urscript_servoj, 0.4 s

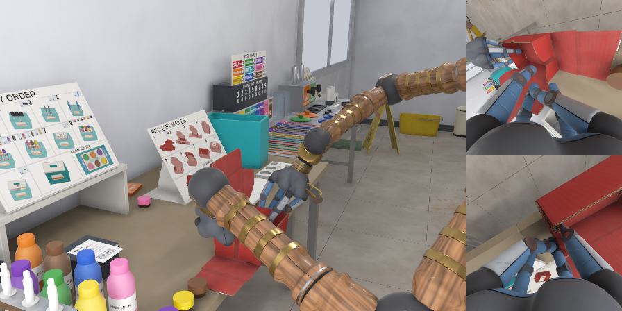R joints 47 78 -112 114 44 -57 62, 690 -110 798, 44 21 -87, 82 29 48, 0, tips 0 21 160, 32 5 190, -1 24 186, -32 4 190. L joints 63 43 -72 102 81 -82 -34, 687 187 882, 17 -71 -69, -43 57 -70, 0, tips 0 -27 161, 32 -5 190, -1 -35 190, -32 -3 190. Torso joints 301. Base. Camera 265 1083 1377, 40 -87 -29, -91 -42 0
servoj([0.8255, 1.3539, -1.9622, 1.9864, 0.7678, -0.9872, 1.0773]) # right
rq_move(255) # right
set_thumb([0.000, 0.021, 0.160]) # right
set_index([0.032, 0.005, 0.190]) # right
set_middle([-0.001, 0.024, 0.186]) # right
set_ring([-0.032, 0.004, 0.190]) # right
servoj([1.1033, 0.7458, -1.2490, 1.7729, 1.4108, -1.4298, -0.5994]) # left
rq_move(255) # left
set_thumb([0.000, -0.027, 0.161]) # left
set_index([0.032, -0.005, 0.190]) # left
set_middle([-0.001, -0.035, 0.190]) # left
set_ring([-0.032, -0.003, 0.190]) # left
set_torso([0.301])
set_base([0.000, 0.000, 0.0000])

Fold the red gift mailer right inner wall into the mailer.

servoj([0.8209, 1.3576, -1.9688, 1.9818, 0.7741, -0.9793, 1.0594]) # right
set_thumb([0.000, 0.023, 0.158]) # right
set_index([0.015, 0.002, 0.185]) # right
set_middle([0.017, 0.015, 0.182]) # right
servoj([1.0634, 0.7749, -1.2872, 1.8827, 1.2588, -1.4575, -0.1683]) # left
set_thumb([0.000, -0.028, 0.160]) # left
set_middle([-0.001, -0.033, 0.190]) # left
set_base([0.000, 0.000, 0.0001])
